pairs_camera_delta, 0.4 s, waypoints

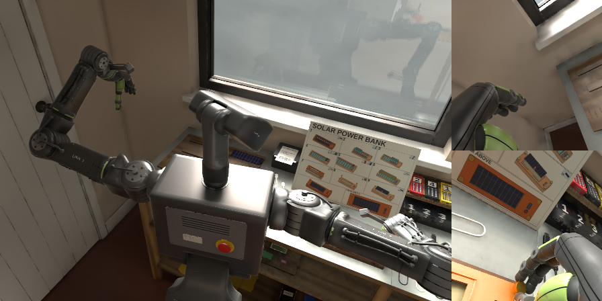R 557 318 1164, -1 77 64, 61 -50 61, 6, tips 14 36 124, 23 61 125, 6 55 124, -10 43 56, -22 42 51. L -368 -189 1214, -3 79 62, -24 60 -77, 96, tips 15 12 123, 21 -106 124, 4 -106 125, -13 -107 122, -28 -104 102. Base. Camera 1006, 3 -79 -62

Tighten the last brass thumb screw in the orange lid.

R: position x=-2 y=-5 z=+3 rotation rx=-0.7 ry=+33.6 rz=+26.3 grip=-6 thumb thumb_x=+5 thumb_y=+10 thumb_z=-3 index index_x=+0 index_y=-6 index_z=-2 middle middle_x=+0 middle_y=-1 middle_z=-1 ring ring_x=+0 ring_y=-1 ring_z=+0 little little_x=+1 little_y=-1 little_z=+0 | L: position x=-1 y=+0 z=+1 rotation rx=+0.0 ry=+0.0 rz=+0.0 | base forward=+0 left=+0 turn_left=+0.0
